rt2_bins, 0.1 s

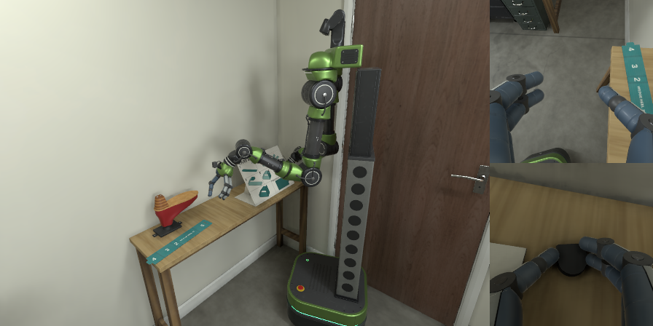R 438 -418 21, 66 -23 -71, -18 -97 15, 26, tips 0 -23 145, 12 17 146, -12 24 147. L 467 512 299, 11 66 -74, 93 -33 -16, 64, tips 0 41 146, 12 -40 146, -12 -40 147. Base. Camera -62 1404 830, 37 -86 -36, -93 -37 -6

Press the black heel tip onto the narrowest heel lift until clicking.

0 128 128 128 128 128 128 232 128 128 128 128 128 128 128 128 128 128 128 128 128 128 128 126 128 128 128 128 128 128 128 128 128 128 128 128
